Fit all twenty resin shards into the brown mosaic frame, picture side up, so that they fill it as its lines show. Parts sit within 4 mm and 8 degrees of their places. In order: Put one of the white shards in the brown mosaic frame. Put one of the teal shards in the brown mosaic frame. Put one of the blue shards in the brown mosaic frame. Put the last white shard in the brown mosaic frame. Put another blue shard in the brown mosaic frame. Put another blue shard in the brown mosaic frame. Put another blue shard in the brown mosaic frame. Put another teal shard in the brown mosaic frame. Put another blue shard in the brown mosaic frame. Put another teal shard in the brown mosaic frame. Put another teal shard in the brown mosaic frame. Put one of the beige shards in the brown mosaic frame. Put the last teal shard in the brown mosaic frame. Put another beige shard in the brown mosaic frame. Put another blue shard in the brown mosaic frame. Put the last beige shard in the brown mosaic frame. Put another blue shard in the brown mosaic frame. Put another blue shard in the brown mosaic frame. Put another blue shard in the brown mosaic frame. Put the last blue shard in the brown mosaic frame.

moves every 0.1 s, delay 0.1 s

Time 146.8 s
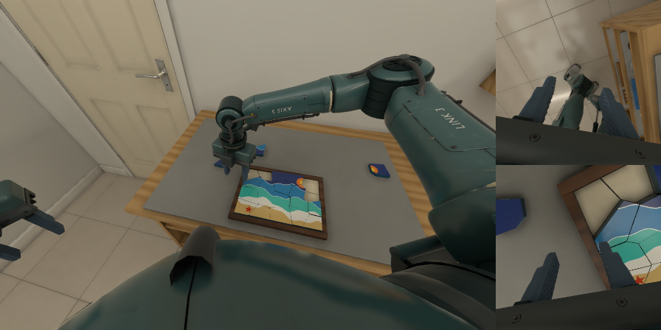C547 R483607345499600500588501452052e555536330 L396589282500600501571500571056e363539214 E487548

R478504540501517500500
R481506532501513500500
R487508523501509500500
R492508515501506500500
R496507508501504500500
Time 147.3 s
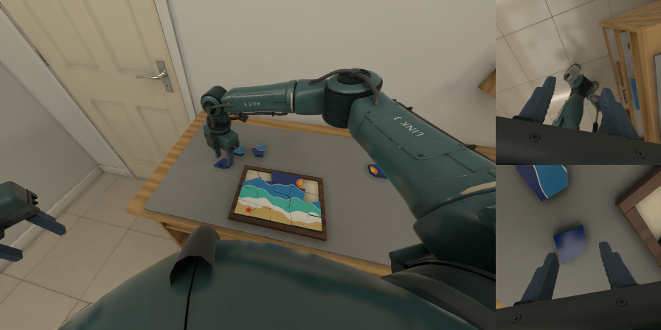C547 R474610360500600500575501433052e541540329 L396589282500600500571500571056e363539214 E487548

hold
R499502500
R500501500
hold
hold
R500504500
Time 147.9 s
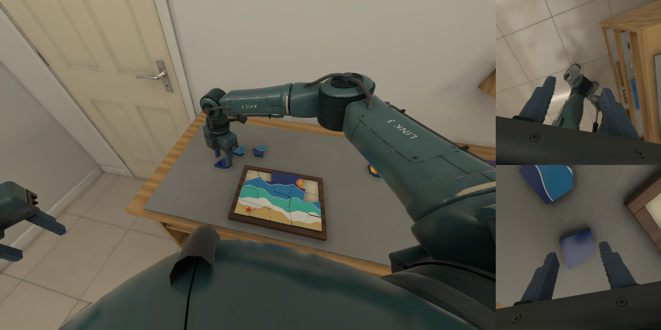C547 R474612361500600501573501432052e540541329 L396589282500600500571500571056e363539214 E487548

R500508500
R500510500
R500509500
R500506500
R500502500
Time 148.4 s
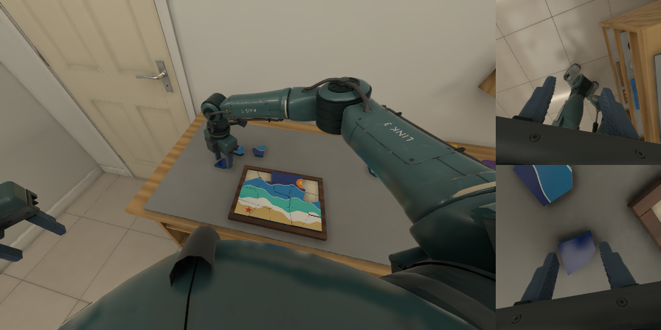C547 R474616361500600501574501432052e540543329 L396589282500600500571500571056e363539214 E487548

hold
R500500500500499501485
hold
R500500500500500500500
hold
